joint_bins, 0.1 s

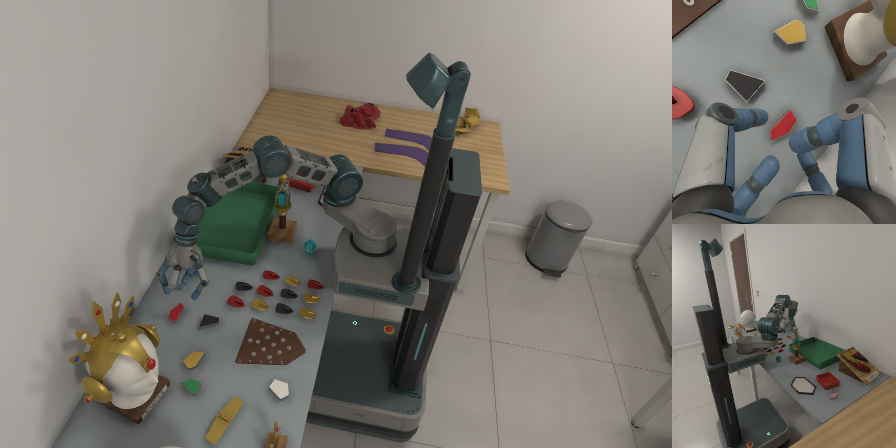R joints 34 -66 54 67 -26 41 51, 603 306 853, 3 41 -91, 100 2 4, 63, tips 0 -41 157, 21 0 125, 0 41 157, -21 0 125. Torso joints 572. Base. Camera 62 1210 2034, 8 -75 -66, -98 -17 8

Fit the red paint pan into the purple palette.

118 140 134 119 125 136 128 100 128 128 128 128 128 128 128 128 128 128 128 128 128 128 128 128
